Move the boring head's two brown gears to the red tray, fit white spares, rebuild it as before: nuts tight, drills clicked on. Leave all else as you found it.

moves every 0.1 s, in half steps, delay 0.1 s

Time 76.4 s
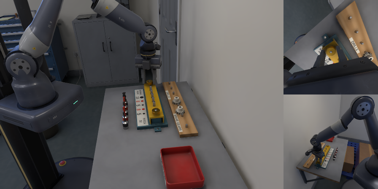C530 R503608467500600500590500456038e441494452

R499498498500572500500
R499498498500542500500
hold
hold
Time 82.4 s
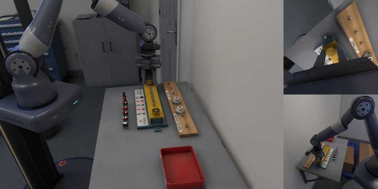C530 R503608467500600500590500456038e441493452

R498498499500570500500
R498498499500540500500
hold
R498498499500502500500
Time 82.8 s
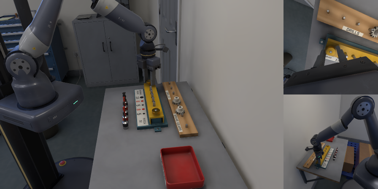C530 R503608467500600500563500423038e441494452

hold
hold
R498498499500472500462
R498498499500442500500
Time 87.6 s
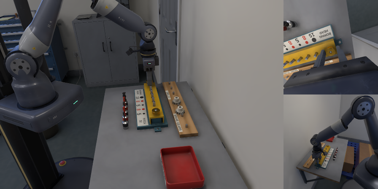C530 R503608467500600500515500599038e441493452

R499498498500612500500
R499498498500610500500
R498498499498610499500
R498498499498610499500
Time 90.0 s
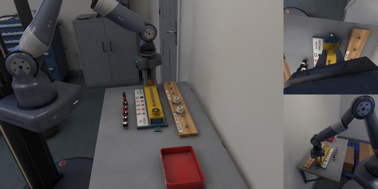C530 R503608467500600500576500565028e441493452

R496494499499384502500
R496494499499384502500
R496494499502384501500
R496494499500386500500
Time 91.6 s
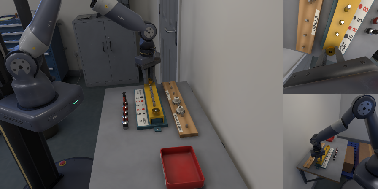C530 R503606467500600500432500427028e440493452

hold
R498498499
R498496499
R498486499
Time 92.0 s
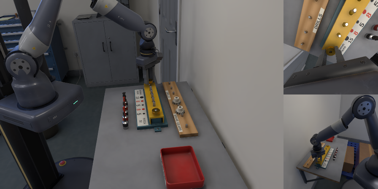C530 R503606467500600500434500424028e440493452

R498472499
R494458498
R490454497500508500500
R478474498500550500500
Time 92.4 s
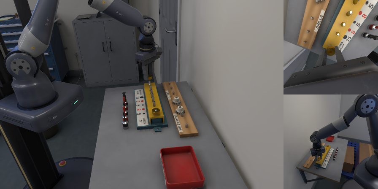C530 R502599467500600500433500426028e436489451

R466502496500592500500
R461520497500604500500
R462524495500598500500
R462526495500598500500
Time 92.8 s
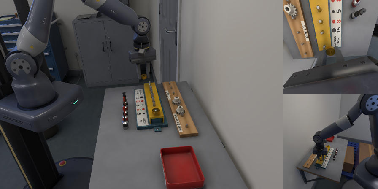C530 R494602467500600500401500487028e433487450

R462528495500596500500
R461528497500596500500
R462526495500596500500
R462526495500596500500
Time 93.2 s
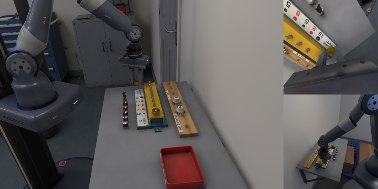C530 R487608466500600500417500556028e432487451

R462528495500596500500
R461528497500592500500
R466528496500582500500
R474528497500564500500
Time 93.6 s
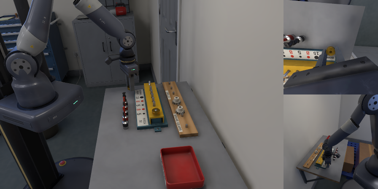C530 R479615466500600500471500596028e432487452

R482528497500544500500
R490522497500522500500
R496516499
hold
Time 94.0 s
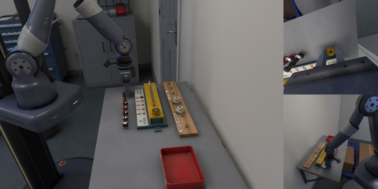C530 R477620465500600500491500600028e435489453

hold
hold
R499502498500502500500
R499504498
hold
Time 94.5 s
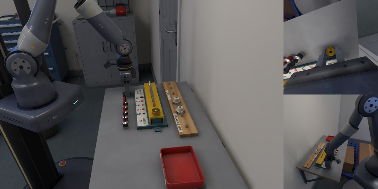C530 R477620465500600500492500600028e435489453

hold
R499498498
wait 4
R498500499500500500515
hold
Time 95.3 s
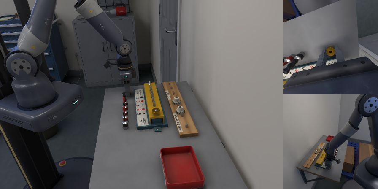C530 R477620465500600500492500600029e435489453

hold
hold
R501492498
R501472496
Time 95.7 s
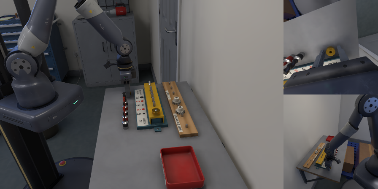C530 R477620465499600500492500600043e435489453

R502452492501506498500
R509440477501526498500
R517438461500552500500
R525450449500580500500
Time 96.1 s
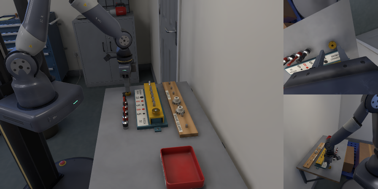C530 R479608461500600500512500599043e428484448

R529466444500600500500
R531478442500602500500
R532482438498600499500
R533486437498598501500
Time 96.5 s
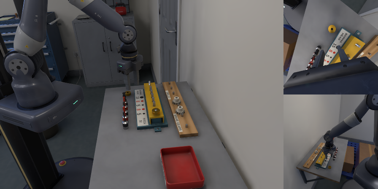C530 R486603448500600500576500565043e428483442

R532488438500598500500
R532488438500600500500
R530486438498598499500
R530486438498598499500
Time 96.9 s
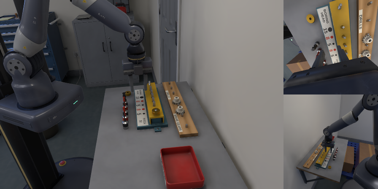C530 R493600435500600500600500495043e431485436

R530486438498598499500
R532488438500596500500
R532490438500598500500
R533494437498604499500
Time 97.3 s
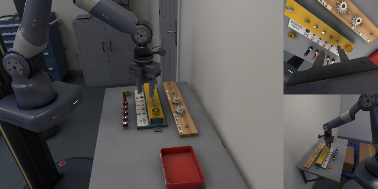C530 R501597421500600501571501429043e435488430

R530504438498604499500
R526524445498590499500
R521542456498570499500
R511550476498538499500
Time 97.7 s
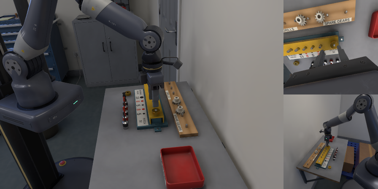C530 R507602409500600500511500401043e441493424

R502546492
R498526499501502498500
R498506499501500498500
hold
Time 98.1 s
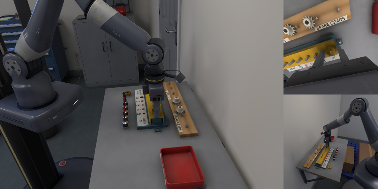C530 R508609408500600500505500400043e444496423

hold
hold
R498498499500500500490
R498500499
R496500499500500500462
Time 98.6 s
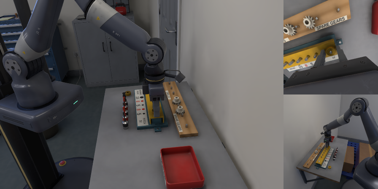C530 R508609408500600500505500400033e444496423

hold
hold
hold
R496498499500494500500
R496498499500472500500
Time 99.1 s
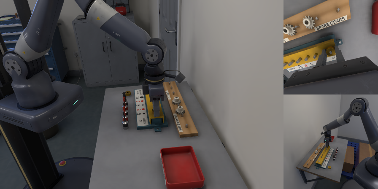C530 R508609408500600500506500400029e444496423

R496498499500442500500
R496498499500414500500
R496498499500394500500
R496498499500388500500
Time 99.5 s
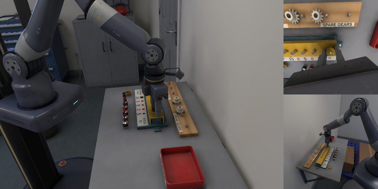C530 R508609408500600500552500414029e444496423

R496498499502384501500
R496498499502384501500
R496498499502386501500
R496498499502386501500
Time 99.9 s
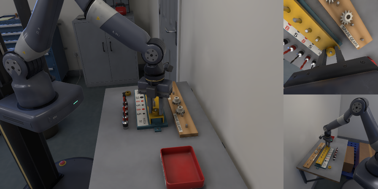C530 R508609408500600500599500484029e444496423

R498498499502386501500
R498498499500384500500
R498498499500386500500
R498498499500384500500
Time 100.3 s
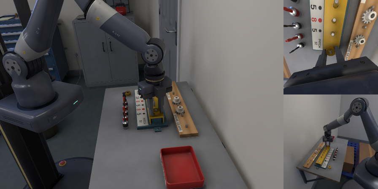C530 R507609408500600500577500564029e444496423

R498498499500388500500
R498498499500384500500
R498498499502384501500
R498498499502384501500
